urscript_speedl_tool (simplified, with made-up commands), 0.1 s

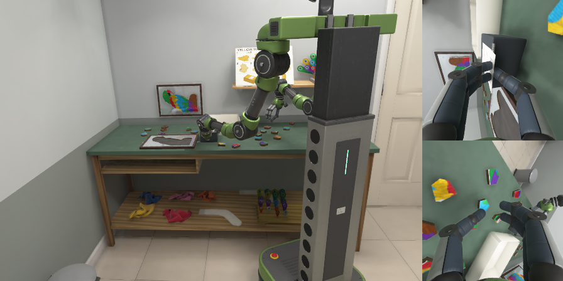R 382 548 1961, -49 80 -36, -61 -60 -51, 24, tips 0 -21 145, 12 20 147, -12 20 147. L -43 623 1922, 9 31 95, -3 95 -30, 0, tips 0 6 145, 12 -8 146, -12 -8 147. Base. Camera 703, -1 33 94, 100 4 0

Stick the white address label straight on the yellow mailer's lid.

right: speedl(in_tool([0.000, 0.000, 0.000, 0.00, 0.00, 0.00]), a=5)
right: rq_move(207)
right: set_thumb([0.000, 0.000, 0.000])
right: set_index([0.000, 0.000, 0.000])
right: set_middle([0.000, 0.000, 0.000])
left: speedl(in_tool([-0.001, 0.004, -0.014, 0.00, 0.00, 0.00]), a=5)
left: rq_move(255)
left: set_thumb([0.000, 0.000, 0.000])
left: set_index([0.000, 0.000, 0.000])
left: set_middle([0.000, 0.000, 0.000])
set_base([0.000, 0.000, 0.00])
